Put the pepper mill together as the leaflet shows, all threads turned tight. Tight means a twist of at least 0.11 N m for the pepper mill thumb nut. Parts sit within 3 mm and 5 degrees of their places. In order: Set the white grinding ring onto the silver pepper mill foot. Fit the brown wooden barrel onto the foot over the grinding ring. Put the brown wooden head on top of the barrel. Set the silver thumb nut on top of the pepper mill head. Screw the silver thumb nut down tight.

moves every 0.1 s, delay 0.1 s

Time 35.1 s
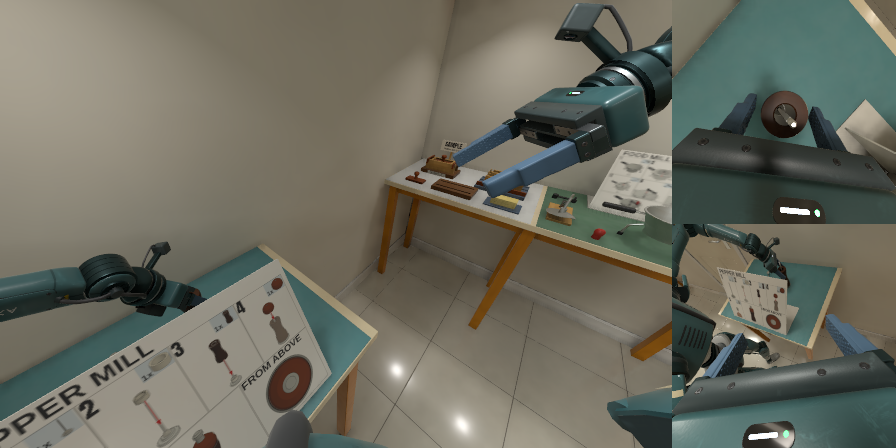C534 R543526321421561509516507598110e623550282 L412618340510589545598500478073e372538255

L499496499
L499490497
L499482494
L499476491500501500500
L498475487499505501500
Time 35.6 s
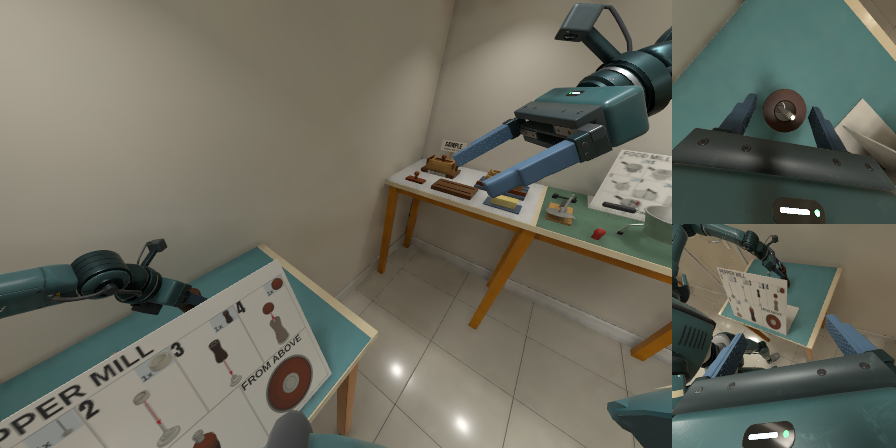C534 R543526321421561509516507598110e623550282 L412615339510589545598500478073e371537253

L498477483499509501500
L497483479499513501500
L496490476499517500506
L494498478498518501500
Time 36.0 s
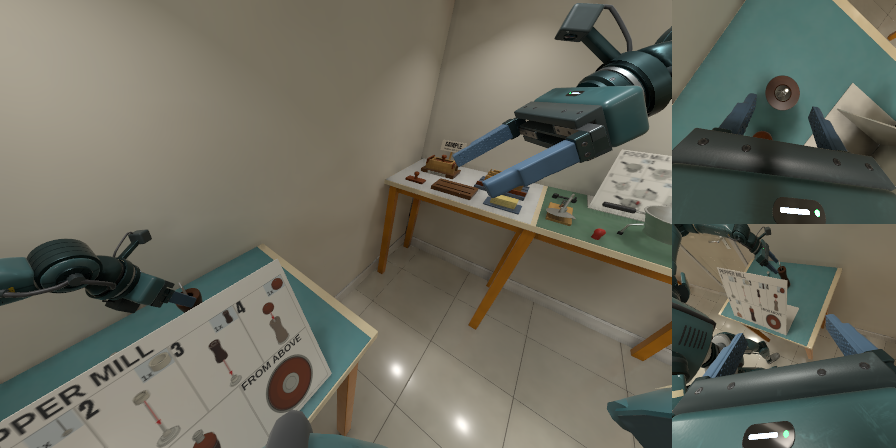C534 R543526321421560509516507598110e623550282 L411604332514589543594501467073e369536244

L492505481498519501500
L490513485498519501500
L487518487499519501500
L486521489499519501500
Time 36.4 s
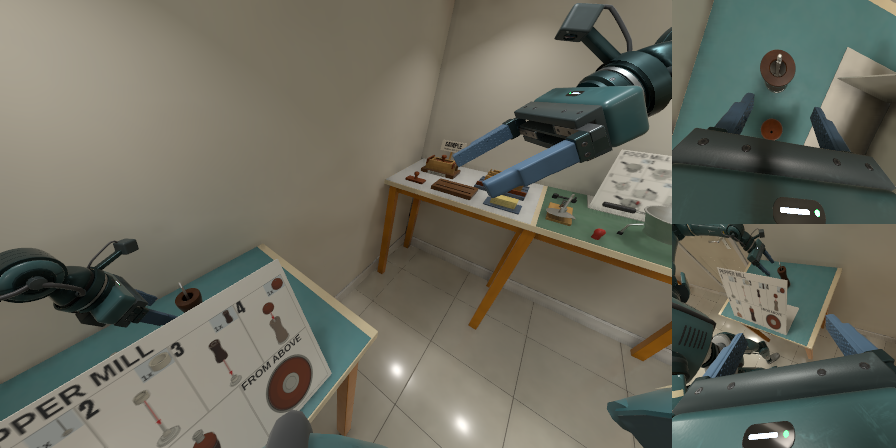C534 R543526321421560509516507598110e623550282 L408605324523590537584501446079e367538236

L485521489499519501500
L486521489498519501500
L486520488498519501500
L487520487499519502500e501502503
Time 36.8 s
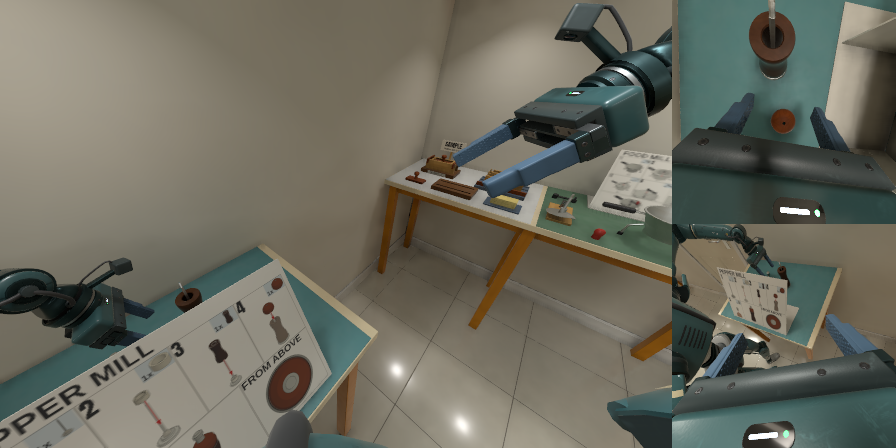C534 R543526321421561509516507598110e623550282 L401614319531591527564501423079e367540235

L488519485499519502500e500502501
L490517483499518501500e499503501
L492516483499515501500e499504499
L495511486499511501500e500502498
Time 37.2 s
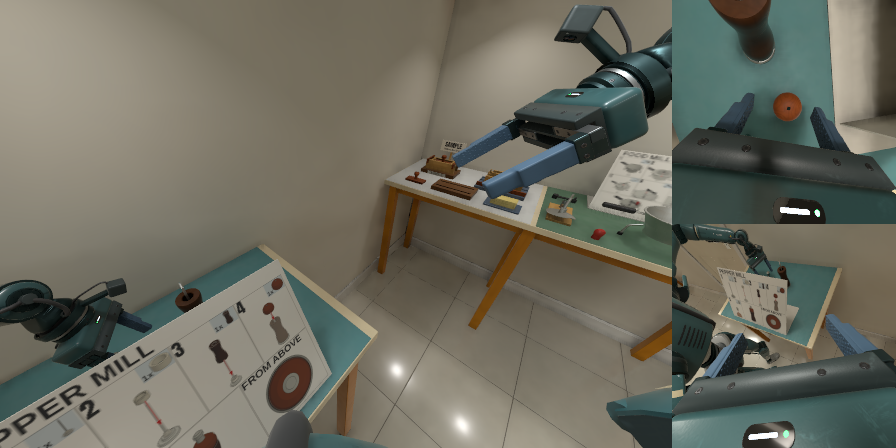C534 R543527321421561509516507598110e623550282 L397622313535592516541501409079e367542236

L497507491499507501500e500501499
L499503495
L500501498500501500500
L500500500
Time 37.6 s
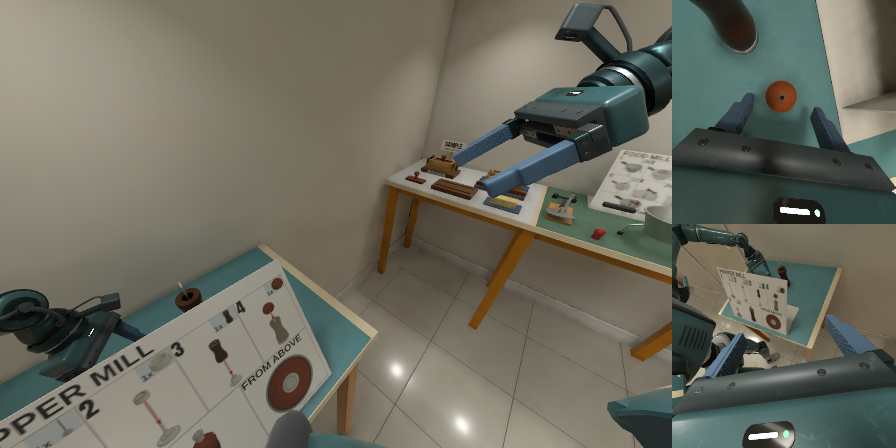C534 R543526321421561509516507598110e623550282 L395626309536593511530500405079e367542235

hold
hold
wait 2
L500503501
L501507502
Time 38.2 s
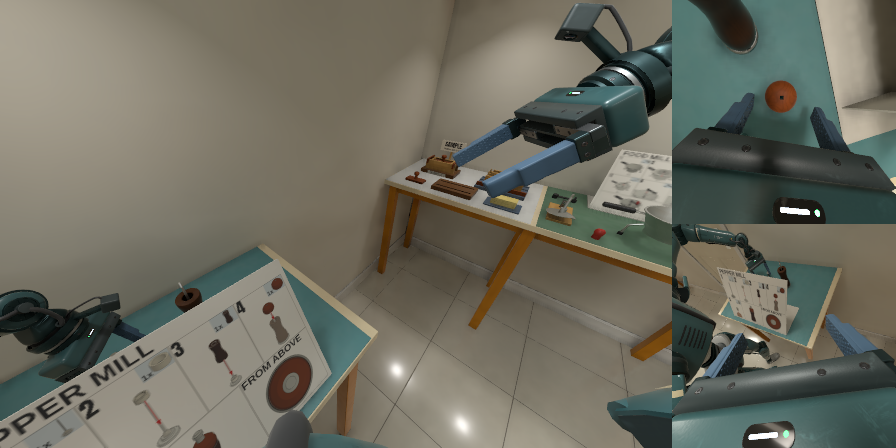C534 R543526321421561509516507598110e623550282 L395626309536593511530500405079e367542235

L502512502
L503516502
L504520503
L505521503
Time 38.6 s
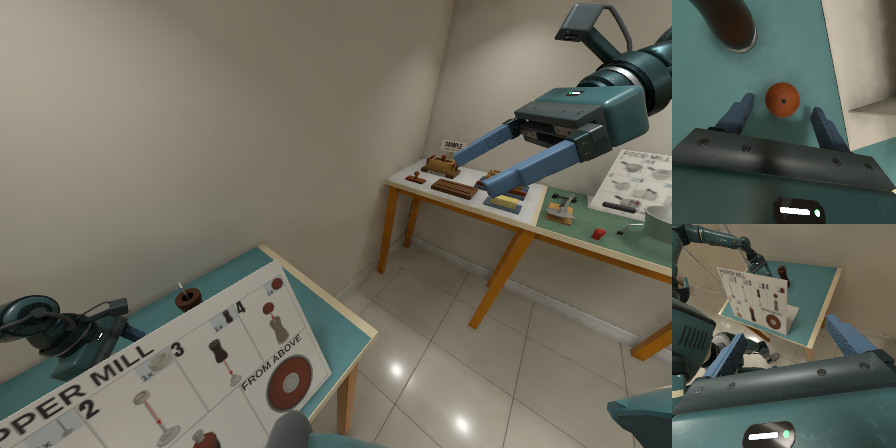C534 R543526321421561509516507598110e623550282 L396631310536593511530500405079e367543238

L504519502
L503515502
L503511501
L502507501
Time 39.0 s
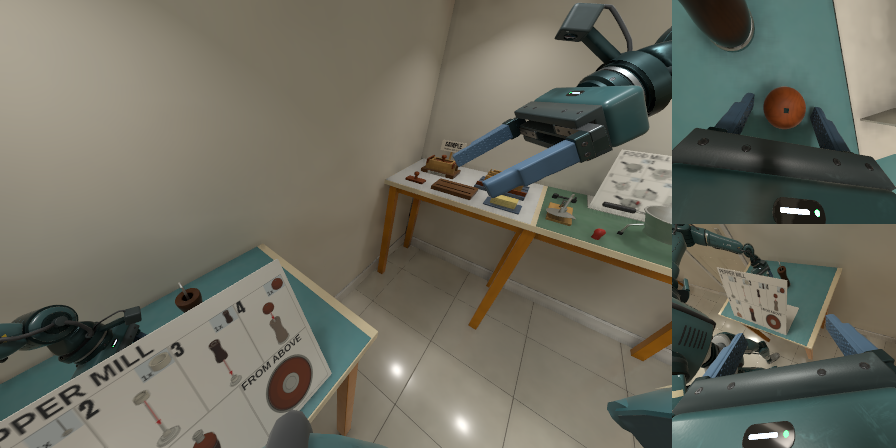C534 R543526321421561509516507598110e623550282 L398639311536593511530500405079e368546242

hold
hold
hold
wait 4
L500500500500500500460
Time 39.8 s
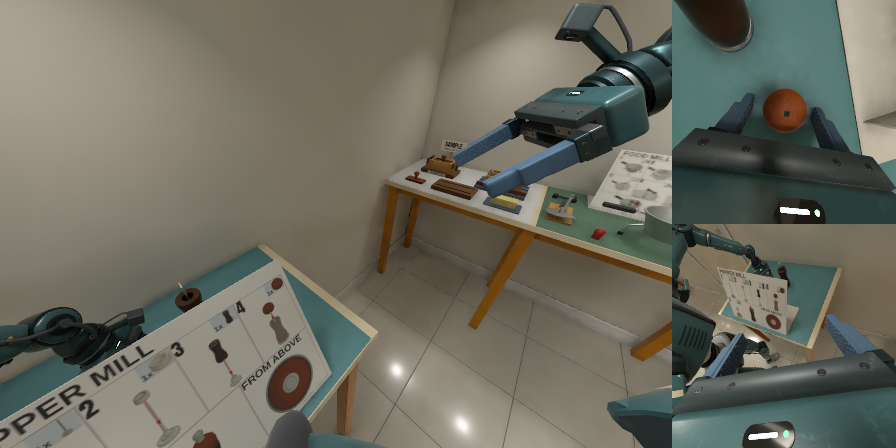C534 R543526321421561509516507598110e623550282 L398640311536593511530500405079e368546243

L500500500500500500460
L500500500500500500460
L500500500500500500460
L500500500500500500460
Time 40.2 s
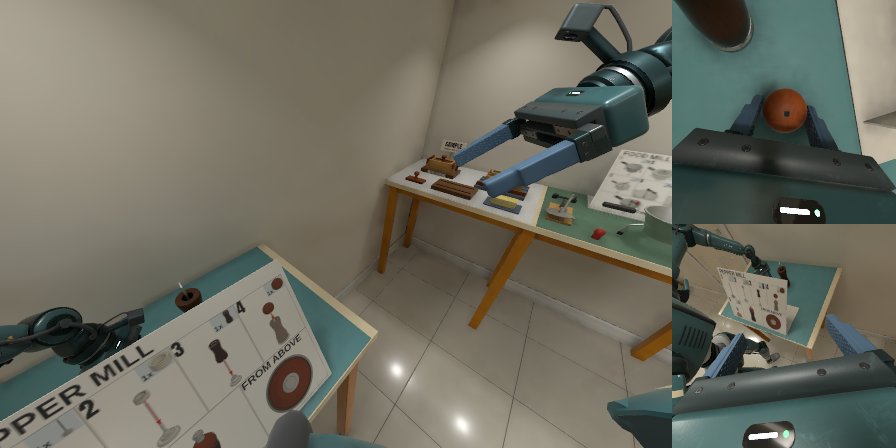C534 R543526321421561509516507598110e623550282 L398640311536593511530500405058e368546243

L500500500500500500490
L500498500500500500490
L500493500500500500490
L501485502
L502476506500499500500
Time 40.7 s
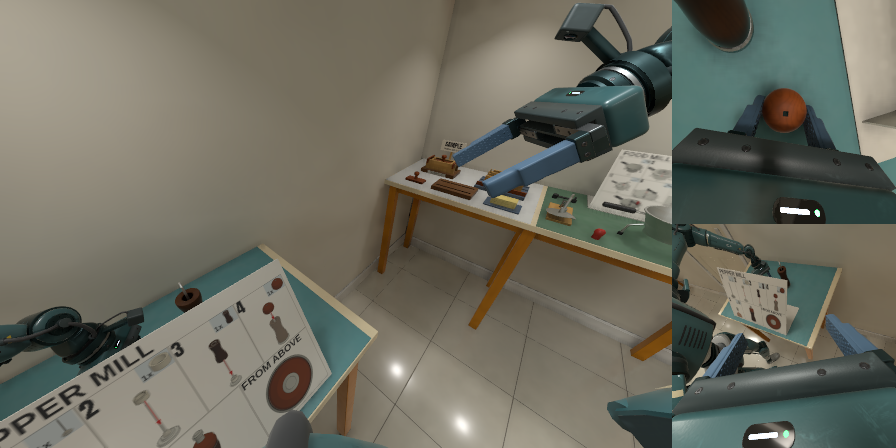C534 R543526321421561509516507598110e623550282 L398639311536593511530500405053e368546243

L503467512500496500500e499488499
L503460520500493500500
L503456522500490500500
L502453521500489500500
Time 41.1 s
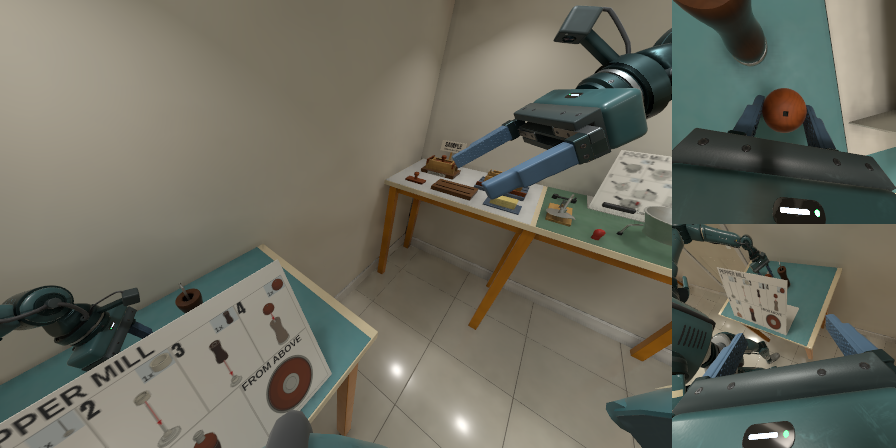C534 R543527321421560509516507598110e623550282 L399627316535593514535500406053e368542242

L504450519500488500500
L510449515500487500500
L517452512500487500500e502484502
L521456511500488500500
